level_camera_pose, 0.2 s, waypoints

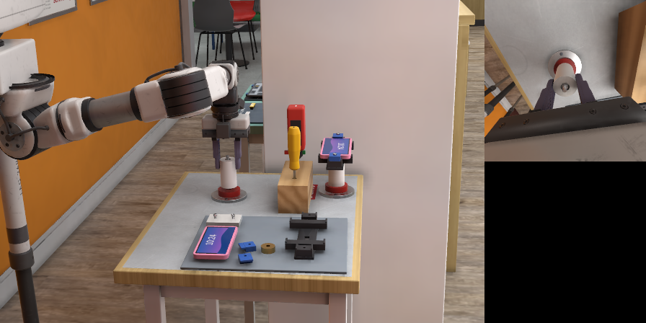R -55 576 1798, 1 100 1, 99 -1 -16, 39. Base. Camera 665, -1 30 95, 100 3 0
R486644699501600501599499484039 B500500500

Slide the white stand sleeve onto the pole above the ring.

R486646700501600501599499484000
